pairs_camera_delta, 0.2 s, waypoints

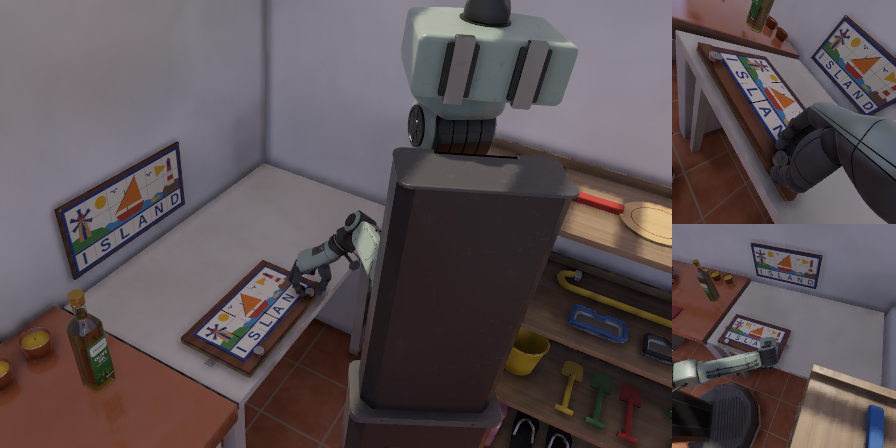R -76 193 1594, -8 80 60, -100 -8 -4, 28, tips 19 33 148, 31 79 150, 8 80 150, -14 48 79. Base. Camera 1145, 8 -80 -59

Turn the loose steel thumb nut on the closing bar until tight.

position x=-1 y=-1 z=+0 rotation rx=+2.9 ry=-33.2 rz=-24.7 grip=+1 thumb thumb_x=+0 thumb_y=-1 thumb_z=+1 index index_x=+0 index_y=+0 index_z=+0 | base forward=+0 left=+0 turn_left=+0.0
